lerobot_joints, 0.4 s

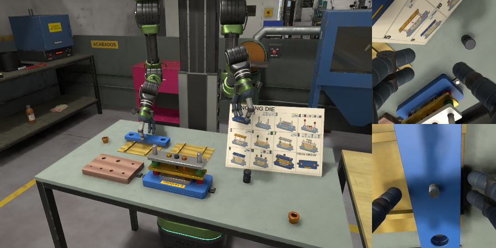R joints -21 -25 123 -17 -61 -153, 357 -148 928, 0 -1 -100, -100 5 0, 71, tips 0 -44 146, 12 44 147, -12 44 147. L joints 12 5 131 -18 -99 -161, 462 339 1123, 0 0 -100, 77 64 0, 41, tips 0 29 145, 12 -28 146, -12 -29 147. Torso joints 755. Base. Camera 1504 453 1540, -87 -29 -40, -31 95 -2
{"right_j1.pos": -20.8, "right_j2.pos": -25.2, "right_j3.pos": 123.2, "right_j4.pos": -17.4, "right_j5.pos": -61.3, "right_j6.pos": -153.2, "right_grip.pos": 56, "right_thumb_x.pos": 0.0, "right_thumb_y.pos": -44.5, "right_thumb_z.pos": 145.6, "right_index_x.pos": 11.5, "right_index_y.pos": 43.7, "right_index_z.pos": 146.6, "right_middle_x.pos": -11.5, "right_middle_y.pos": 43.6, "right_middle_z.pos": 146.8, "left_j1.pos": 12.5, "left_j2.pos": 4.9, "left_j3.pos": 131.2, "left_j4.pos": -17.6, "left_j5.pos": -99.1, "left_j6.pos": -161.1, "left_grip.pos": 32, "left_thumb_x.pos": 0.0, "left_thumb_y.pos": 29.3, "left_thumb_z.pos": 145.4, "left_index_x.pos": 11.5, "left_index_y.pos": -28.2, "left_index_z.pos": 146.4, "left_middle_x.pos": -11.5, "left_middle_y.pos": -28.9, "left_middle_z.pos": 146.8, "t1.pos": 754.7, "forward.pos": 0.0, "left.pos": 0.0, "turn_left.pos": 0.0}

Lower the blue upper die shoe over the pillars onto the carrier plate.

{"right_j1.pos": -20.9, "right_j2.pos": -25.2, "right_j3.pos": 119.4, "right_j4.pos": -18.2, "right_j5.pos": -57.6, "right_j6.pos": -151.7, "right_grip.pos": 44, "right_thumb_x.pos": 0.0, "right_thumb_y.pos": -36.4, "right_thumb_z.pos": 145.6, "right_index_x.pos": 11.5, "right_index_y.pos": 35.8, "right_index_z.pos": 146.6, "right_middle_x.pos": -11.5, "right_middle_y.pos": 35.5, "right_middle_z.pos": 146.8, "left_j1.pos": 12.5, "left_j2.pos": 4.9, "left_j3.pos": 131.2, "left_j4.pos": -17.6, "left_j5.pos": -99.1, "left_j6.pos": -161.1, "left_grip.pos": 32, "left_thumb_x.pos": 0.0, "left_thumb_y.pos": 29.4, "left_thumb_z.pos": 145.4, "left_index_x.pos": 11.5, "left_index_y.pos": -27.8, "left_index_z.pos": 146.3, "left_middle_x.pos": -11.5, "left_middle_y.pos": -29.0, "left_middle_z.pos": 146.7, "t1.pos": 754.7, "forward.pos": 0.2, "left.pos": -0.1, "turn_left.pos": 0.0}
